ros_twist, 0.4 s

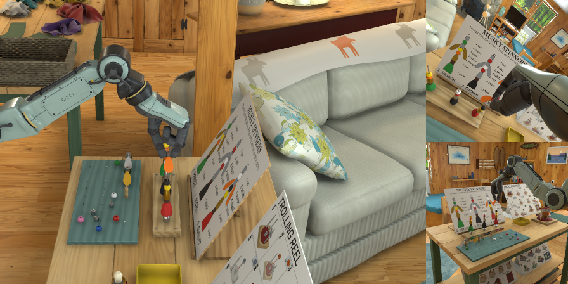R 740 -240 1100, 1 3 -100, 94 -35 0, 0, tips 20 43 149, 22 69 150, 8 54 77, -13 51 69. Camera 200 -1578 1865, 39 80 -45, 91 -42 5

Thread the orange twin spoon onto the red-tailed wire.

twist: {linear: {x: -0.003, y: 0.002, z: -0.054}, angular: {x: 0.00, y: 0.00, z: -0.10}}
gripper: {position: 0.000}
thumb: {thumb_x: 0.000, thumb_y: 0.000, thumb_z: 0.000}
index: {index_x: 0.000, index_y: 0.000, index_z: 0.000}
middle: {middle_x: 0.000, middle_y: 0.000, middle_z: 0.000}
ring: {ring_x: 0.000, ring_y: 0.000, ring_z: 0.000}
